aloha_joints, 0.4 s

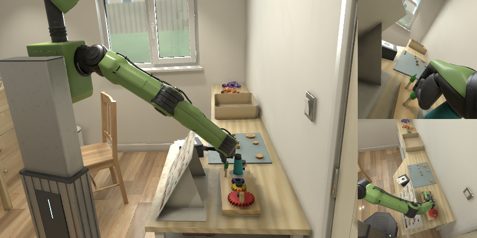R joints -39 65 54 44 66, 272 -606 108, 29 11 -95, 95 6 30, 0, tips 21 44 80, 18 46 124, 6 43 75, -10 40 67. Torso joints 824. Base. Camera -914 -918 737, 87 38 -32, 38 -92 -6
[-0.682, 1.135, 0.946, 0.768, 1.148, 0.00, 0.021, 0.044, 0.080, 0.018, 0.046, 0.124, 0.006, 0.043, 0.075, -0.010, 0.040, 0.067, 0.824, 0.000, 0.000, 0.000]

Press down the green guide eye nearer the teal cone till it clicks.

[-0.672, 1.127, 0.921, 0.775, 1.153, 0.00, 0.021, 0.045, 0.080, 0.017, 0.047, 0.124, 0.006, 0.044, 0.075, -0.010, 0.040, 0.067, 0.824, 0.000, 0.000, 0.000]
